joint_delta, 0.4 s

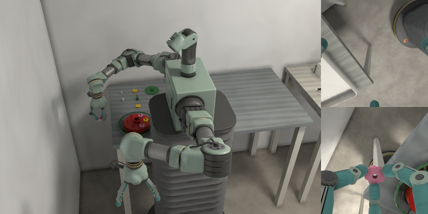R joints 62 57 -74 106 -139 104 11, 453 -323 97, -1 0 -100, -100 -6 1, 27, tips 0 -21 147, 19 11 147, -19 11 147. L joints 5 110 -1 128 -101 98 -84, 303 422 317, 0 0 -100, 0 -100 0, 142, tips 0 82 147, 71 -41 147, -71 -41 147. Torso joints 486. Base. Camera 323 1262 1352, -11 -79 -61, -99 15 -2

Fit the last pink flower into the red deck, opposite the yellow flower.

R497511503523497501511485t500504499i496497498m503498499 L545496468515496509500500 B469500500
